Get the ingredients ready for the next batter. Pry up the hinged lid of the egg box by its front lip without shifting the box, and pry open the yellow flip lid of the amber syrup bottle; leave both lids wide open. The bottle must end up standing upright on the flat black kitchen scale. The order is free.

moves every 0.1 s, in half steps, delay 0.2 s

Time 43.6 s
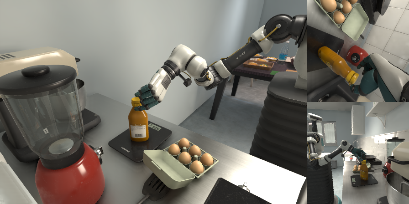C528 R484575393413548512502528404034t513512624i515579626m507543574r490540566l479539560e568581463

R499506505469500499500t505503500
R501510506460500498500t506504500
R503512505461500497500
R504510500473498497500t508506500
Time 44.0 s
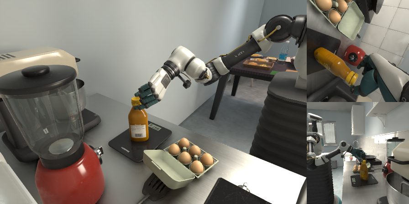C528 R484575394413548506502515401036t512510624i515579626m507543574r490540566l479539560e568578470

Rt502504500
R503496494t497501500
Rt496499500
Rt496499500
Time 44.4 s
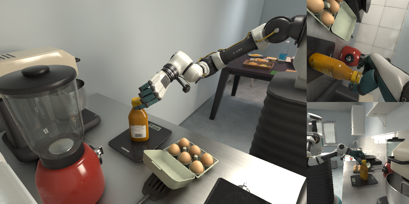C528 R484577394413550498503500400031t519515624i515579626m507543574r490540566l479539560e568572481

Rt497505500i500495500
Rt499505500
R502498499t500505500i500494500
Rt500504500i500495500
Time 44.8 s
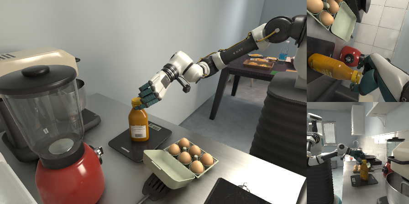C528 R484577394413550498503500400027t515517624i515576626m507543574r490540566l479539560e568572481

Rt500504500
Rt500504500
Rt500507499i501491498r500500499l500501499
Rt499502500i500499500r499500500
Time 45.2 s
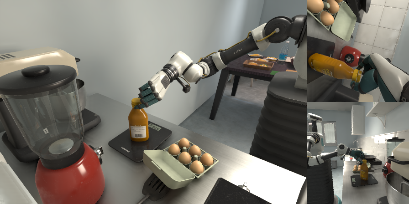C528 R484577394413550498503500400021t516521624i515571626m507543574r490540566l479539560e568573481

Rt500505499i501493499r500500499
Rt501510498i501489498m500500497r500500497l500500498
Rt501511498l501500497
Rt499508499i500492498m500500497r500500497
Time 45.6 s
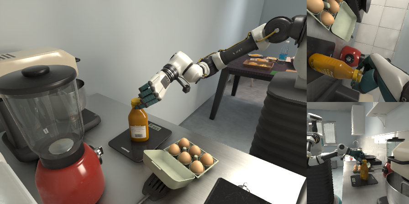C528 R484577394413550498503500400019t515522624i516569626m507543574r490540565l478540559e568573481

Rt500505499i500496499m500500497r500500497l501501498
Rt500503500i500497500m500500497l500500498
Rt500503500i500498500r500501498l500501498
Rt499502500m500501499r500501500l500500499
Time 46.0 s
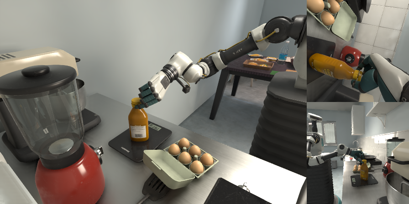C528 R484577394414550498503500400015t516525624i516565625m507543569r490540561l479540555e568573481

Rt499503499i499497499m500501501l500500501
Rm500500502r500500502l500499502
Rm500500503l500499502
Rr500500502l500500502
